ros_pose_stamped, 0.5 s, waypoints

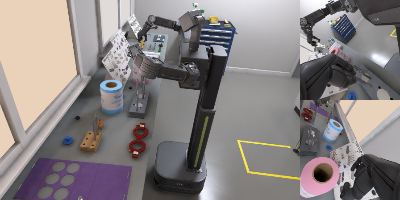R 444 -421 1135, 0 0 -100, 70 71 0, 20, tips 14 16 91, 14 61 91, 5 36 62, -9 33 56, -18 33 50. L 374 48 1096, 0 1 -100, 20 98 1, 3, tips 13 -32 105, 20 -47 105, 4 -49 105, -8 -35 47, -18 -35 43. Base. Camera 191 1368 1735, 7 -83 -55, -99 -12 5
right_pose: {position: {x: 0.4439, y: -0.4206, z: 1.1352}, orientation: {x: 0.380, y: 0.925, z: -0.001, w: 0.002}}
right_gripper: {position: 0.0199}
right_thumb: {thumb_x: 0.0138, thumb_y: 0.0164, thumb_z: 0.0905}
right_index: {index_x: 0.0139, index_y: 0.0614, index_z: 0.0913}
right_middle: {middle_x: 0.0054, middle_y: 0.0365, middle_z: 0.0623}
right_ring: {ring_x: -0.0086, ring_y: 0.0334, ring_z: 0.0556}
right_little: {little_x: -0.0182, little_y: 0.0329, little_z: 0.0498}
left_pose: {position: {x: 0.3737, y: 0.0476, z: 1.0956}, orientation: {x: 0.103, y: 0.995, z: 0.006, w: 0.000}}
left_gripper: {position: 0.0033}
left_thumb: {thumb_x: 0.0129, thumb_y: -0.0324, thumb_z: 0.1046}
left_index: {index_x: 0.0204, index_y: -0.0472, index_z: 0.1053}
left_middle: {middle_x: 0.0045, middle_y: -0.0494, middle_z: 0.1050}
left_ring: {ring_x: -0.0080, ring_y: -0.0354, ring_z: 0.0472}
left_little: {little_x: -0.0182, little_y: -0.0349, little_z: 0.0429}
base: {forward: 0.0000, left: 0.0000, turn_left: 0.000}

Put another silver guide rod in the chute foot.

right_pose: {position: {x: 0.4438, y: -0.4194, z: 1.1355}, orientation: {x: 0.379, y: 0.925, z: -0.001, w: 0.003}}
right_gripper: {position: 0.0204}
right_thumb: {thumb_x: 0.0134, thumb_y: 0.0157, thumb_z: 0.0904}
right_index: {index_x: 0.0135, index_y: 0.0615, index_z: 0.0910}
right_middle: {middle_x: 0.0054, middle_y: 0.0364, middle_z: 0.0608}
right_ring: {ring_x: -0.0087, ring_y: 0.0340, ring_z: 0.0548}
right_little: {little_x: -0.0178, little_y: 0.0320, little_z: 0.0490}
left_pose: {position: {x: 0.3674, y: 0.0327, z: 0.9896}, orientation: {x: 0.117, y: 0.993, z: 0.001, w: -0.001}}
left_gripper: {position: 0.0000}
left_thumb: {thumb_x: 0.0137, thumb_y: -0.0430, thumb_z: 0.1004}
left_index: {index_x: 0.0191, index_y: -0.0423, index_z: 0.1037}
left_middle: {middle_x: 0.0045, middle_y: -0.0439, middle_z: 0.1024}
left_ring: {ring_x: -0.0081, ring_y: -0.0351, ring_z: 0.0474}
left_little: {little_x: -0.0180, little_y: -0.0349, little_z: 0.0428}
base: {forward: 0.0004, left: -0.0001, turn_left: -0.001}
